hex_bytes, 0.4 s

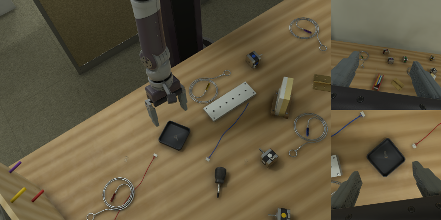R -115 979 509, 6 95 -31, -84 -12 -53, 94. L 487 734 889, 34 29 -90, -92 -8 -37, 94. Camera 1097, -11 88 47, 99 13 0

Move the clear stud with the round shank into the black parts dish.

done
